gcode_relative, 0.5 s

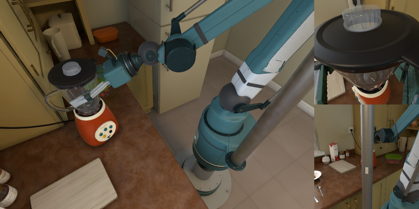R 635 259 293, 80 44 -40, 43 -89 -12, 131. Camera 224 622 741, 18 -63 -75, -96 -27 0

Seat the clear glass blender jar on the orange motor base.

G91 G1 X0.9 Y0.4 Z-3.5 A-0.3 B0.0 C0.0 S164.0
